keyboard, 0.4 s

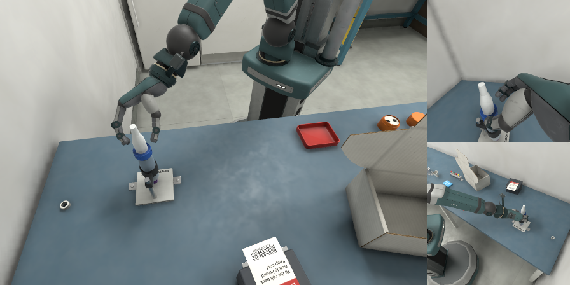R -166 401 335, 7 69 -72, -100 3 -7, 48, tips 15 16 124, 21 79 125, 4 79 125. Base. Camera 576, 0 78 63, 100 0 0

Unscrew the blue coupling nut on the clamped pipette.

> d2 f15 s16 q1 x10 thumb 0 3 0 index 0 -9 0 middle 0 -9 0
